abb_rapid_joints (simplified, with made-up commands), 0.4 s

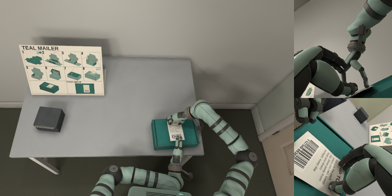R joints 63 64 -42 91 126 -81 -23, 552 -216 867, 1 1 -100, 21 98 1, 36, tips 12 15 105, 18 64 105, 3 63 105. L joints 71 -5 -86 88 91 117 -114, 441 -214 900, 86 -35 -37, -43 -10 -90, 33, tips 13 -15 105, 18 -61 106, 3 -61 105. Torso joints 168. Base. Camera 137 74 1974, 46 -13 -88, -14 -99 7
T_ROB_R: MoveAbsJ [62.9,63.8,-41.9,90.9,126.2,-80.9,-22.5], v10, fine, tool0;
T_ROB_R: g_MoveTo 35.8;
T_ROB_R: Set_thumb [12.4,14.8,104.6];
T_ROB_R: Set_index [17.8,63.5,105.3];
T_ROB_R: Set_middle [3.4,62.9,105.2];
T_ROB_L: MoveAbsJ [71.0,-4.6,-86.1,87.8,91.0,117.4,-114.0], v10, fine, tool0;
T_ROB_L: g_MoveTo 33.0;
T_ROB_L: Set_thumb [13.4,-15.2,104.7];
T_ROB_L: Set_index [17.9,-60.7,105.7];
T_ROB_L: Set_middle [3.3,-60.9,105.3];
Set_torso [168.3];
Set_base [0.0,0.0,0.0];

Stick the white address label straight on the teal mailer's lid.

T_ROB_R: MoveAbsJ [62.1,63.2,-42.0,90.1,125.9,-80.5,-23.5], v20, fine, tool0;
T_ROB_R: g_MoveTo 33.4;
T_ROB_R: Set_thumb [13.6,18.8,104.6];
T_ROB_R: Set_index [17.8,62.8,105.5];
T_ROB_R: Set_middle [3.4,65.9,106.2];
T_ROB_L: MoveAbsJ [68.5,-6.1,-86.7,91.3,85.7,121.8,-120.4], v80, fine, tool0;
T_ROB_L: g_MoveTo 31.3;
T_ROB_L: Set_thumb [12.6,-17.5,104.3];
T_ROB_L: Set_index [17.8,-60.0,105.5];
T_ROB_L: Set_middle [3.3,-61.5,105.0];
Set_torso [167.4];
Set_base [0.1,0.0,0.0];
